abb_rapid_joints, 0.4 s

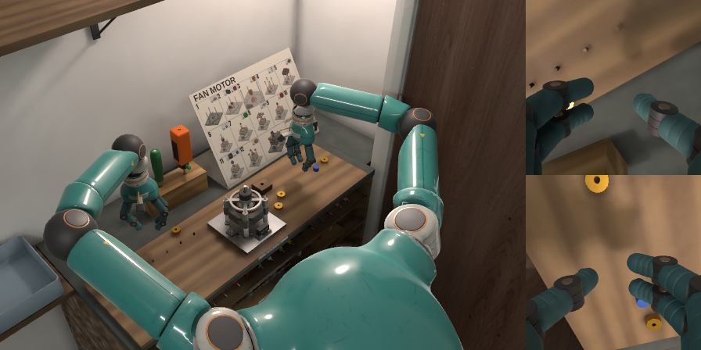R joints 112 78 -71 90 99 -95 42, 560 -307 102, 0 -1 -100, 100 -7 0, 23, tips 0 -21 146, 12 19 146, -12 20 147. L joints 134 59 -101 82 -65 81 113, 583 161 100, -2 -3 -100, 40 92 -4, 31, tips 0 25 145, 12 -24 147, -12 -24 147. Torso joints 369. Base. Camera -371 440 1046, 64 -42 -64, -56 -83 -1
T_ROB_R: MoveAbsJ [111.6,77.5,-71.0,89.8,98.9,-95.3,42.4], vmax, fine, tool0;
T_ROB_R: g_MoveTo 23.3;
T_ROB_R: Set_thumb [0.0,-20.9,145.5];
T_ROB_R: Set_index [11.5,19.0,146.5];
T_ROB_R: Set_middle [-11.5,19.9,146.5];
T_ROB_L: MoveAbsJ [133.9,58.8,-100.7,81.7,-65.1,81.0,112.6], vmax, fine, tool0;
T_ROB_L: g_MoveTo 31.1;
T_ROB_L: Set_thumb [0.0,24.6,145.3];
T_ROB_L: Set_index [11.5,-23.5,146.7];
T_ROB_L: Set_middle [-11.5,-23.6,146.5];
Set_torso [369.3];
Set_base [0.0,0.0,0.0];

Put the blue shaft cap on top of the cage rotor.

T_ROB_R: MoveAbsJ [107.7,79.4,-73.8,79.5,97.5,-90.7,28.3], vmax, fine, tool0;
T_ROB_R: g_MoveTo 23.1;
T_ROB_R: Set_thumb [0.0,-20.6,145.1];
T_ROB_R: Set_index [11.5,19.3,146.6];
T_ROB_R: Set_middle [-11.5,19.9,146.0];
T_ROB_L: MoveAbsJ [134.0,58.8,-100.7,81.7,-65.1,81.0,112.6], vmax, fine, tool0;
T_ROB_L: g_MoveTo 31.0;
T_ROB_L: Set_thumb [0.0,24.5,145.2];
T_ROB_L: Set_index [11.5,-23.6,146.7];
T_ROB_L: Set_middle [-11.5,-23.8,146.5];
